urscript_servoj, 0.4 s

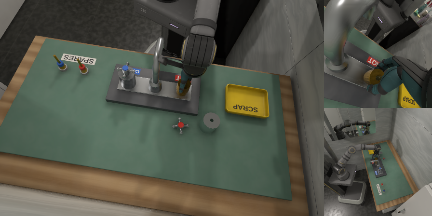R joints 119 -55 135 65 41 91 -167, 437 295 79, 34 3 -94, -94 -9 -34, 43, tips 13 11 104, 20 66 105, 5 66 106. Torso joints 482. Base. Camera 752 372 616, -35 -16 -92, -53 85 5
servoj([2.0711, -0.9631, 2.3565, 1.1267, 0.7210, 1.5802, -2.9088])
rq_move(120)
set_thumb([0.013, 0.011, 0.104])
set_index([0.020, 0.066, 0.105])
set_middle([0.005, 0.066, 0.106])
set_torso([0.482])
set_base([0.000, 0.000, 0.0000])

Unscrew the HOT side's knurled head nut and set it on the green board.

servoj([1.9899, -0.9495, 2.1958, 1.2799, 1.0212, 1.4265, -2.1208])
rq_move(87)
set_thumb([0.013, 0.007, 0.104])
set_index([0.020, 0.073, 0.105])
set_middle([0.005, 0.073, 0.105])
set_base([0.000, 0.000, -0.0006])
